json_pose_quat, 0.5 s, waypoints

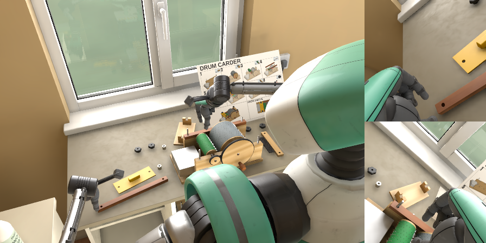R 560 27 1031, 0 -1 -100, 100 6 0, 17, tips 15 24 124, 15 69 125, 7 43 74, -10 41 66, -21 39 60. L 452 461 896, 0 1 -100, -98 -19 0, 17, tips 15 -25 124, 15 -70 126, 7 -44 74, -10 -40 66, -21 -39 60. Base. Camera -215 331 1655, 77 -22 -59, -31 -95 -5
{"right": {"position": [0.560, 0.027, 1.031], "rotation": [0.002, 0.684, 0.729, -0.004], "gripper": 0.017, "thumb": [0.015, 0.024, 0.124], "index": [0.015, 0.069, 0.125], "middle": [0.007, 0.043, 0.074], "ring": [-0.010, 0.041, 0.066], "little": [-0.021, 0.039, 0.060]}, "left": {"position": [0.452, 0.461, 0.896], "rotation": [0.005, -0.772, 0.635, 0.005], "gripper": 0.017, "thumb": [0.015, -0.025, 0.124], "index": [0.015, -0.070, 0.126], "middle": [0.007, -0.044, 0.074], "ring": [-0.010, -0.040, 0.066], "little": [-0.021, -0.039, 0.060]}, "base": [0.000, 0.000, 0.000]}

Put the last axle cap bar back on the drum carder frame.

{"right": {"position": [0.528, 0.153, 0.998], "rotation": [0.002, 0.664, 0.748, -0.004], "thumb": [0.016, 0.024, 0.124], "middle": [0.007, 0.043, 0.073], "ring": [-0.010, 0.041, 0.065], "little": [-0.022, 0.040, 0.059]}, "left": {"index": [0.015, -0.070, 0.125], "middle": [0.006, -0.044, 0.074]}}
